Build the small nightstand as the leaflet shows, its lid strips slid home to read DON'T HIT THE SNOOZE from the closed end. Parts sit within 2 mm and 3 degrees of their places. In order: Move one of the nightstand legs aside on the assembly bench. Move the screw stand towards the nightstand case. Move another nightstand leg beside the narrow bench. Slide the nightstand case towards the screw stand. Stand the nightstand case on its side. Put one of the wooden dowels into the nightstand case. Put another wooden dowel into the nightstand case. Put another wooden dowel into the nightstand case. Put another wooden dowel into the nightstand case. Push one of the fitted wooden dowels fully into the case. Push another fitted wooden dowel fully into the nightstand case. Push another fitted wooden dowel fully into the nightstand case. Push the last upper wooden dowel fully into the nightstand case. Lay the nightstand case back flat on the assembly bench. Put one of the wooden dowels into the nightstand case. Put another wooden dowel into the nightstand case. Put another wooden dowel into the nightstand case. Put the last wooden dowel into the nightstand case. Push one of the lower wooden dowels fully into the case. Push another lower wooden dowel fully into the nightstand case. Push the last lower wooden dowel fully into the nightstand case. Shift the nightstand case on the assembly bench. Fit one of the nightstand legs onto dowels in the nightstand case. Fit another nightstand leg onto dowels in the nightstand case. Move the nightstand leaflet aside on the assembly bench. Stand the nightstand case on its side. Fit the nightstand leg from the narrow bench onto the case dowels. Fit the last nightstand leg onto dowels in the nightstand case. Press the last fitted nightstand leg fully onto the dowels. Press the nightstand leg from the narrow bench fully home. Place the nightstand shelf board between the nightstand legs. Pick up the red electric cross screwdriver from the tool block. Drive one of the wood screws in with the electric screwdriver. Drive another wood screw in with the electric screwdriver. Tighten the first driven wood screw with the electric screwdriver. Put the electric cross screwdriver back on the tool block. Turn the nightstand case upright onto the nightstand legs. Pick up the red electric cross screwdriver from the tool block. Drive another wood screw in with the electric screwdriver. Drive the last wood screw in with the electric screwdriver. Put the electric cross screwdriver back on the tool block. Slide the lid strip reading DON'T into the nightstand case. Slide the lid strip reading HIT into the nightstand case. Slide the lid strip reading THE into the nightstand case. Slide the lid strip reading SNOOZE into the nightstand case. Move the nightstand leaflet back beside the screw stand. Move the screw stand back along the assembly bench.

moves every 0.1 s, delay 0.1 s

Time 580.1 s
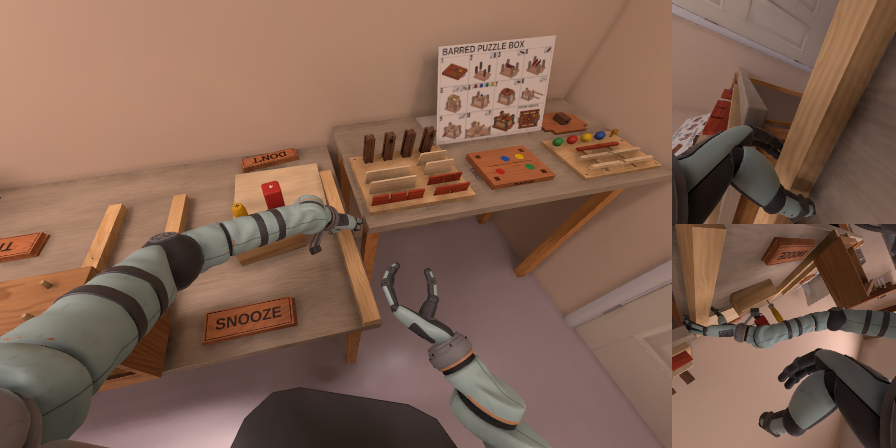C552 R529604305514481597401499515042t513512604i517567605m503567605e585619197 L502658370491591541402500480064t513499605i518423605m504423605e432591303 E508544

hold
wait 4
L500499499
hold
hold
hold
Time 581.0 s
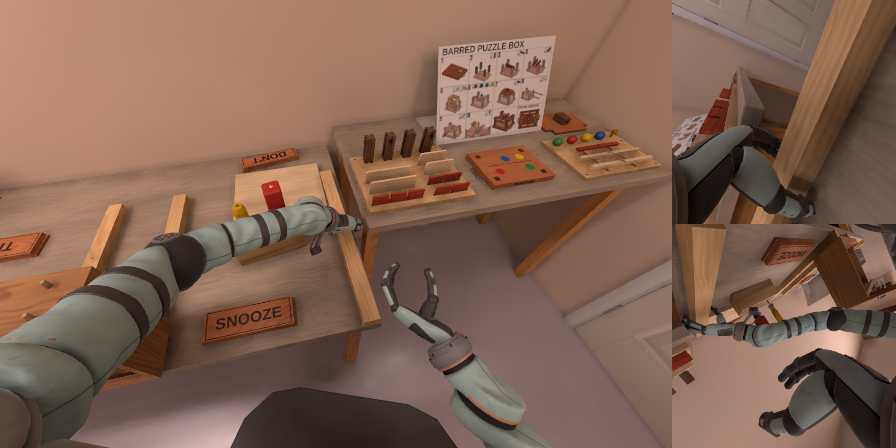C552 R529604305514481597401499515042t513512604i517567605m503567605e585619197 L502658370491591542402500480064t513499605i518423605m504423605e432591303 E508544

Lt500495500i500506500m500505500
hold
Lt500495500i500506500m500505500
Lt500495500i500506500m500505500
Lt500496500i500505500m500505500
Lt500496500i500505500m500505500
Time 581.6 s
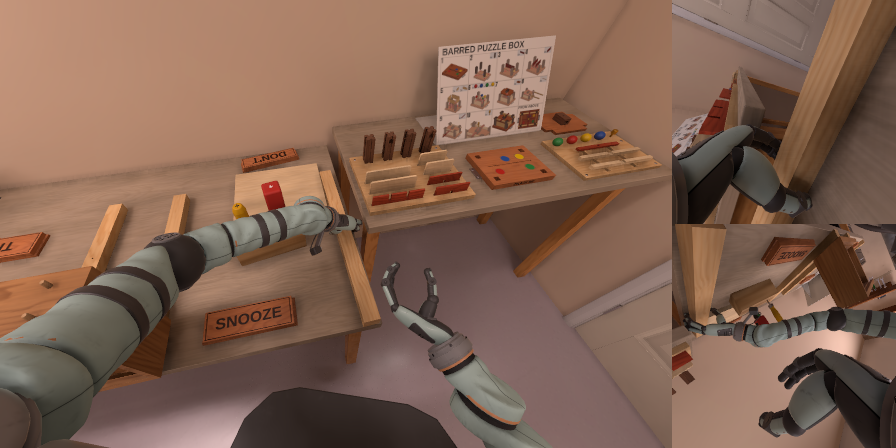C552 R529604305514481597401499515042t513512604i517567605m503567605e585619197 L502658370491591542402500480048t513492605i518432605m504430605e432591303 E508544

Lt500496500i500505500m500505500
Lt500496500i500505500m500505500
Lt500496500i500505500m500505500
Lt500496500i500505500m500505500
Lt500501500i500499500m500505500
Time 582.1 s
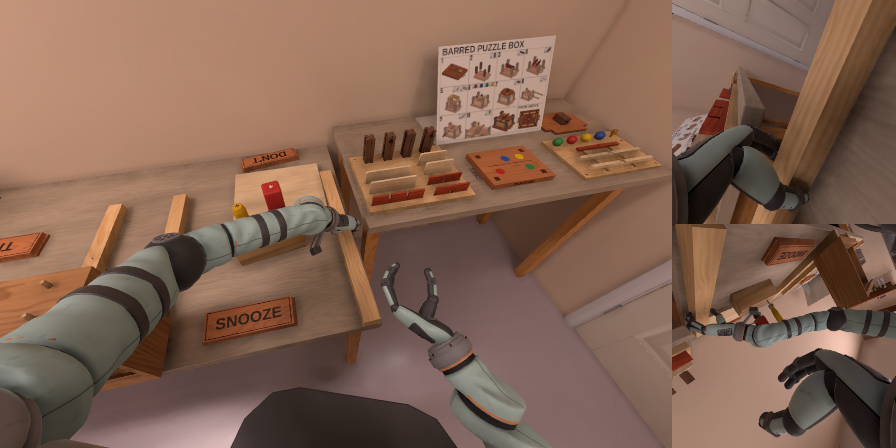C552 R529604305514481597401499515042t513512604i517567605m503567605e585619197 L502658370491591542402500480037t513487605i518437605m504437605e432591303 E508544

Lt500493499i500504499m500502499
Lt501480496i500512497m500505498
Lt503468491i499520495m500509497
Lt503467489i499521494m500510497
Lt503466488i499522493m500512496
hold
Li500523493
hold
L500492499
L500480499
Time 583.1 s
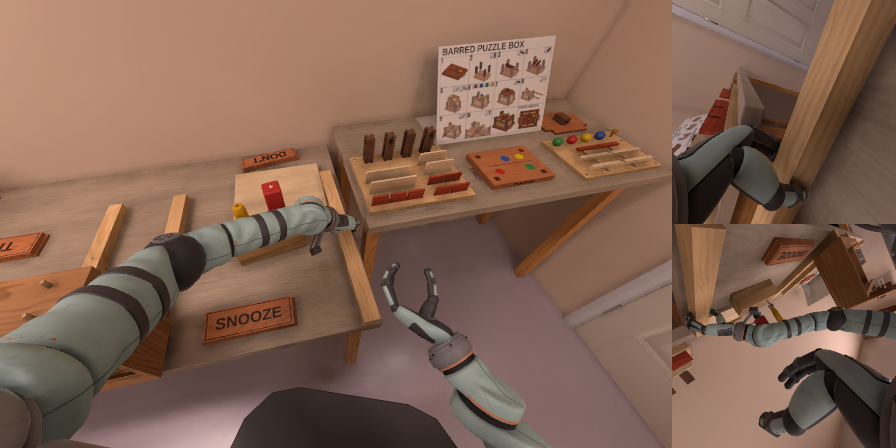C552 R529604305514481597401499515042t513512604i517567605m503567605e585619197 L502658369491591541402500480034t513485604i518439605m503438605e432591303 E508544

L500472499
L500471498
L500478498
L499489499
L500495499
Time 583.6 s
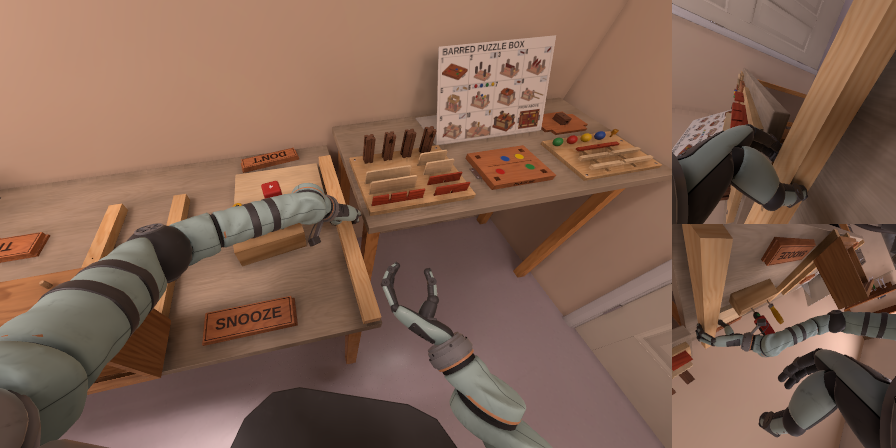C552 R529604304514481597401499515042t513512604i517567605m503567605e585619197 L502647369491590542402500480034t513485604i518439605m503438605e427587305 E508544

hold
hold
hold
hold
hold
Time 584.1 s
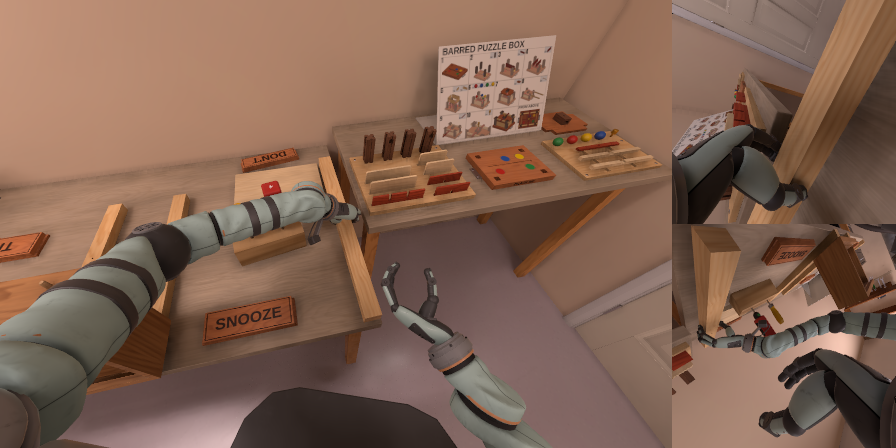C552 R529604304514481597401499515042t513512604i517567605m503567605e585619197 L502647369491591542402500480034t513485604i518439605m503438605e427586305 E508544

L493484501499499502500
L485469504498497504500
L480459506497497504500
L478455507497498504500
L476453508496499504500
